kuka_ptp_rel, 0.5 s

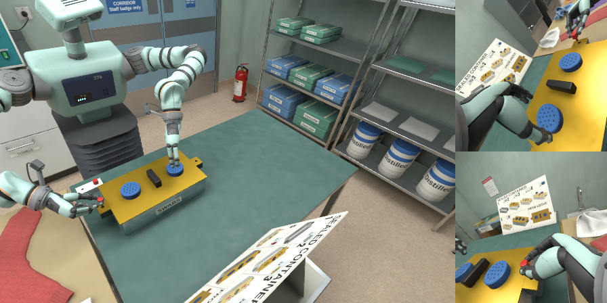R joints 71 70 -62 90 -61 24 -149, 641 -171 953, 1 91 -40, 99 -6 -12, 4, tips 12 28 105, 14 50 107, 5 38 53. L joints 109 54 -86 88 100 -63 56, 631 79 982, 0 0 -100, -90 44 0, 67, tips 13 1 105, 18 -79 105, 3 -79 105. Torso joints 175. Base. Camera 1175 -193 1517, -55 52 -65, 65 76 6

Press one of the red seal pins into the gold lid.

R: PTP_REL {A1 -4.87, A2 -1.29, A3 5.24, A4 -0.25, A5 3.23, A6 -0.60, A7 -4.98}
R: GRIP(0.0)
